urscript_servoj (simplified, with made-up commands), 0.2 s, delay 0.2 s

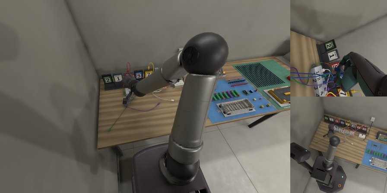R joints 15 30 34 121 14 -29 -58, 576 139 177, 52 -16 -84, 71 63 31, 2, tips 17 34 107, 18 56 109, 7 45 62, -11 43 55, -22 42 51. Torso joints 682. Base. Camera 15 140 760, 60 -12 -79, -19 -98 0
servoj([0.2589, 0.5199, 0.5993, 2.1046, 0.2492, -0.4990, -1.0052])
rq_move(251)
set_thumb([0.017, 0.034, 0.107])
set_index([0.018, 0.056, 0.109])
set_middle([0.007, 0.045, 0.062])
set_ring([-0.011, 0.043, 0.055])
set_little([-0.022, 0.042, 0.051])
set_torso([0.682])
set_base([0.000, 0.000, 0.0000])

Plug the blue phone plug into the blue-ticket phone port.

servoj([0.5678, 0.5688, 0.7593, 2.0396, -0.2816, -0.4265, -1.0289])
rq_move(255)
set_thumb([0.019, 0.051, 0.096])
set_index([0.022, 0.039, 0.098])
set_middle([0.007, 0.045, 0.063])
set_ring([-0.011, 0.043, 0.056])
set_base([0.000, 0.000, -0.0003])
